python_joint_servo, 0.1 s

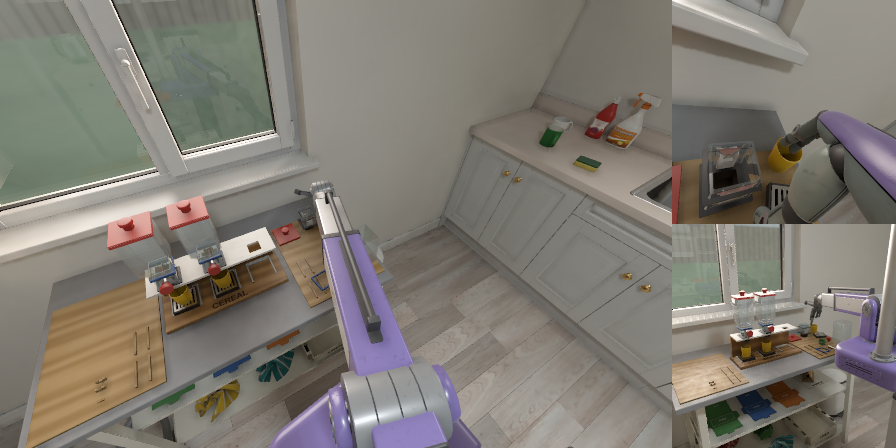R joints 23 83 154 -9 -43 32, 750 -302 130, 18 10 -98, 68 -73 5, 75, tips 15 2 122, 23 92 122, 6 93 123, -8 31 78, -18 32 70. Torso joints 692. Base. Camera 23 123 874, 58 -41 -71, -58 -82 0
arm.servo_j([0.410, 1.456, 0.154, -0.163, -0.751, 0.556])
arm.gripper.move(0.075)
arm.move_thumb(0.015, 0.002, 0.122)
arm.move_index(0.023, 0.092, 0.122)
arm.move_middle(0.006, 0.093, 0.123)
arm.move_ring(-0.008, 0.031, 0.078)
arm.move_little(-0.018, 0.032, 0.070)
torso.move(0.692)
base.move(0.000, 0.000, 0.000)

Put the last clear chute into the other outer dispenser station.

arm.servo_j([0.397, 1.473, 0.158, 0.030, -0.699, 0.123])
arm.gripper.move(0.076)
arm.move_middle(0.006, 0.093, 0.122)
arm.move_little(-0.018, 0.033, 0.070)
